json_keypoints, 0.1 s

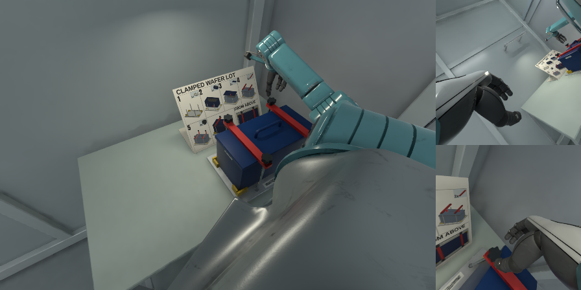R 310 -738 993, 0 0 -100, -22 -97 0, 48, tips 15 16 124, 22 78 125, 4 78 125. L 297 289 1036, 40 -51 -76, -52 56 -64, 40, tips 15 -20 124, 22 -74 125, 4 -74 125. Base. Head -54 49. Camera 96 -63 1416, 39 -53 -75, -81 -59 0
{"right": {"points": [309.9, -737.8, 1112.9, 317.7, -705.0, 992.9, 302.5, -771.0, 993.0], "thumb": [15.2, 15.6, 124.0], "index": [21.6, 78.3, 124.9], "middle": [4.2, 78.5, 125.0]}, "left": {"points": [249.0, 350.2, 1128.1, 281.4, 306.2, 1017.2, 312.6, 272.8, 1055.6], "thumb": [15.3, -19.5, 123.9], "index": [21.5, -74.1, 124.9], "middle": [3.8, -74.5, 125.5]}, "base": [0.0, 0.0, 0.000], "head": [-0.936, 0.848]}

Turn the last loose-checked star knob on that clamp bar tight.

{"right": {"points": [306.4, -736.8, 1131.9, 313.2, -705.9, 1011.3, 298.0, -772.1, 1012.6], "thumb": [15.4, 15.7, 124.0], "index": [21.5, 77.8, 125.1], "middle": [4.3, 78.7, 125.0]}, "left": {"points": [249.0, 350.2, 1128.1, 281.4, 306.3, 1017.1, 312.7, 272.7, 1055.7], "thumb": [15.4, -19.3, 123.9], "index": [21.5, -74.2, 124.9], "middle": [3.8, -74.8, 124.8]}, "base": [0.0, 0.1, 0.000]}
